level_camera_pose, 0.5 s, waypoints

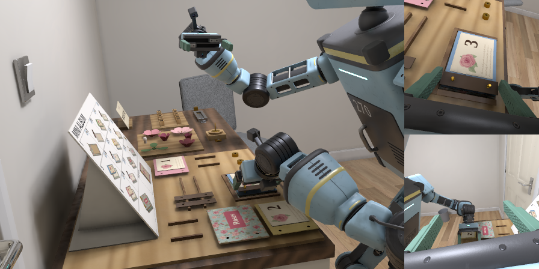R 12 100 1152, 23 9 -97, -97 -9 -24, 110. L 112 440 976, -13 65 74, 99 1 16, 101. Base. Camera 482, -2 29 96, 100 7 0
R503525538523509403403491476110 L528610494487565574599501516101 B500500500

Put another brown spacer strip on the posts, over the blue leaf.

L528612494488565575599501515110
